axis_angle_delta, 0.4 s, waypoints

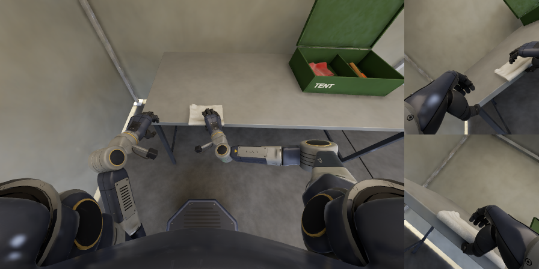R 558 -19 19, 72 19 -67, 65 18 74, 55, tips 15 12 125, 21 83 126, 4 81 126, -13 82 122, -28 85 110. L 438 200 121, 49 -9 -87, -85 15 -50, 36, tips 15 -21 124, 21 -72 125, 4 -73 125, -13 -73 122, -28 -75 109. Base. Head 0 57. Camera 102 0 583, 54 0 -84, 0 -100 0

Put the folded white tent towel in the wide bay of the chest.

right position: -0.1 0.0 0.3; gripper: 5.1; thumb: 0.0 0.1 0.0; index: 0.0 -0.2 -0.1; middle: 0.0 -0.1 0.0; ring: 0.0 -0.1 0.0; little: 0.0 -0.2 0.0
left gripper: 3.6; thumb: 0.0 0.0 0.0; index: 0.0 0.0 0.1; middle: 0.0 0.0 0.0; ring: 0.0 0.0 0.0; little: 0.0 -0.1 0.0
base: 0.0 0.0 0.0
head: 0.2 -0.1
